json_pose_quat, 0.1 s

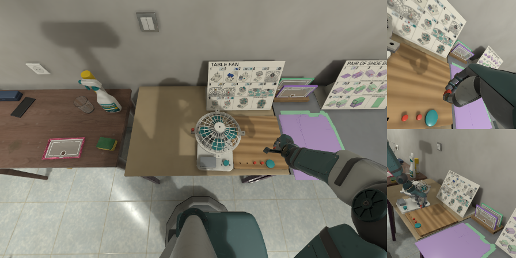R 335 468 166, 2 -1 -100, 51 86 0, 6, tips 15 36 124, 21 59 125, 4 55 125. Base. Head 90 65. Camera -60 234 884, 0 42 -91, 100 0 0
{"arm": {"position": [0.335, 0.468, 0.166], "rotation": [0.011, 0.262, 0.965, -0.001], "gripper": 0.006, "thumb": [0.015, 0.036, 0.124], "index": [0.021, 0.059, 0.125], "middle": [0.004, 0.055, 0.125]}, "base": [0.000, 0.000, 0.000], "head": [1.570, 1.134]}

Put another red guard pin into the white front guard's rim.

{"arm": {"position": [0.288, 0.500, 0.183], "rotation": [0.011, 0.215, 0.977, 0.000], "gripper": 0.000, "thumb": [0.016, 0.046, 0.121], "index": [0.021, 0.052, 0.123], "middle": [0.004, 0.052, 0.123]}}
